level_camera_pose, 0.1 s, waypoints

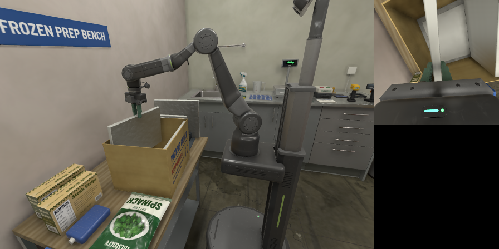R -283 291 883, -6 100 1, 87 6 -49, 21. Base. Camera 650, -2 38 93, 100 5 0
R429573471494600501587506451021 B500500500

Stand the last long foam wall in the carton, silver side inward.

R423587472493600502592507460020
